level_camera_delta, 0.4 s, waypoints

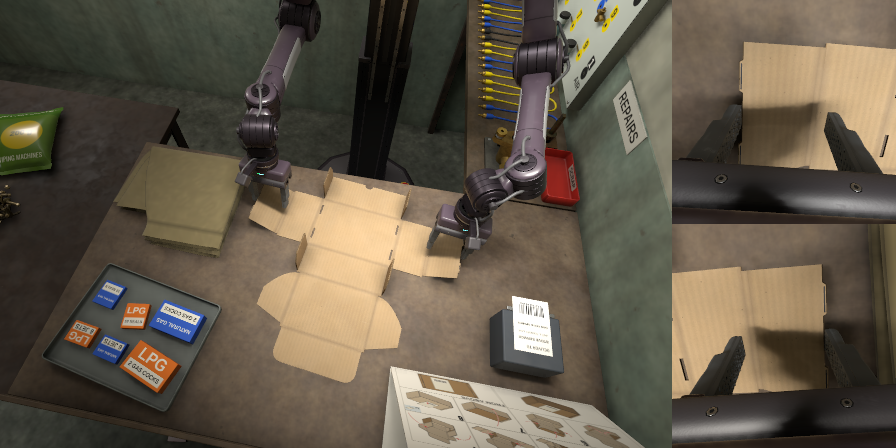R -143 809 518, 0 99 -17, -96 6 29, 70. L 290 809 385, -9 99 -14, -95 -5 30, 73. Base. Camera 857, 3 87 48, 100 -3 0

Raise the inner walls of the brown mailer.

R514484496481495488470 L486485505492505521467 B500500500
